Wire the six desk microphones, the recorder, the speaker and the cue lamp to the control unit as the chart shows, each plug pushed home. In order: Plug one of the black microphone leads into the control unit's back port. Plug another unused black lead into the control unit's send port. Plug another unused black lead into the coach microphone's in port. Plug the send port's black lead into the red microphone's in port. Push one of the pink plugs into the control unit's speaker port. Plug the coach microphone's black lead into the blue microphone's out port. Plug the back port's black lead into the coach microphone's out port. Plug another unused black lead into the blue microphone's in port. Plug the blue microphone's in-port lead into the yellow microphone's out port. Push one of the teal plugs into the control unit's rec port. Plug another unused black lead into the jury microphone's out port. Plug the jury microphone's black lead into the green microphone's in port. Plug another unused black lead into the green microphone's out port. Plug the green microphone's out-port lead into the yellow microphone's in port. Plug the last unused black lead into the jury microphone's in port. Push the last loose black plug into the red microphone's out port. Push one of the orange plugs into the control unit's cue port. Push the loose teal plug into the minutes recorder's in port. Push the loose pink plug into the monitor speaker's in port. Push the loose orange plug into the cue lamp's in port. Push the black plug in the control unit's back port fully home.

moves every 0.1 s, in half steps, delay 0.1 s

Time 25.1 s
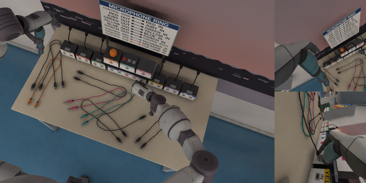C570 R529858392513570571406485531001t518543653i525573654m509556579e589764260 L422720389500600499465499406119t522514652i530370654m506370654e325734340

Rt502516495
R499502496i502485495
R497502492
R497502491t502513496i501487496
R497500491t502508498i500492498m500500499
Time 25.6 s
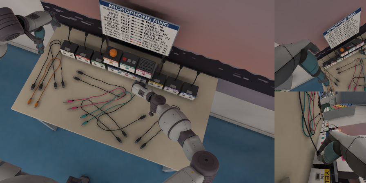C570 R529858391513570571406485531001t517543652i525573654m509556579e589764259 L422720389500600499465499406119t522514652i530370654m506370654e325734340

Rt502506498i500494498
hold
hold
R500500500
hold
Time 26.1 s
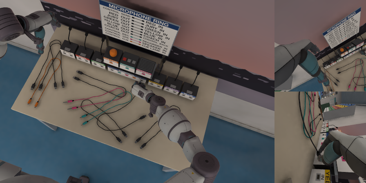C570 R528858390513570571406485531002t517542652i524573654m509556578e589764258 L422720389500600499465499406119t522514652i530370654m506370654e325734340

hold
R499500498502506506500
R497500499506512511500
R499502498509516514500t503508498i502493498m500500501
R503498503511516513500t503510498i502491498
R509500507509512507500t503511497i502489497
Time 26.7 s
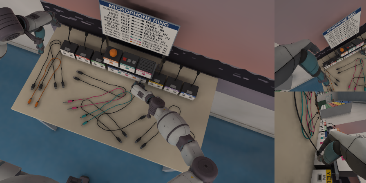C570 R528858390513568572411477538002t517542652i525573654m509556578e588777250 L422720389500600499465499406119t522514652i530370654m506370654e325734340

R509500514505506502500t502513497i501487496
R506500517t503511497i501489496
R503500514t502506499i500494498m500500499
R503502509t502507498i501493498
Rt501510497i501491497
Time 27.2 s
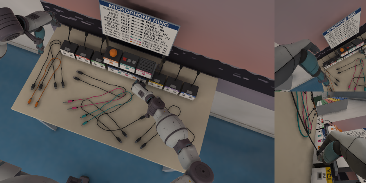C570 R529857393515566573413474541002t518542653i524573654m509556578e586780249 L421720389500600499465499406119t522514652i530370654m506370654e325734340

Rt502512497i502490497
Rt502513496i502488496m500500501
Rt503518494i503483494
R503502508t504528489i504473488
R504502511t505531487i505470486
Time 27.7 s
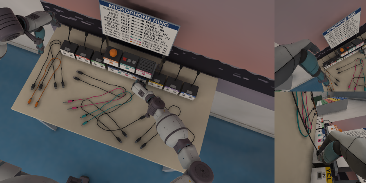C570 R530857393515566574413474541000t518544652i526573655m509556579e586780249 L422720389500600499465499406119t522514652i530370654m506370654e325734340

R503502514i502470486
R504504518
R508502521
R508502521
R507504519t508531488
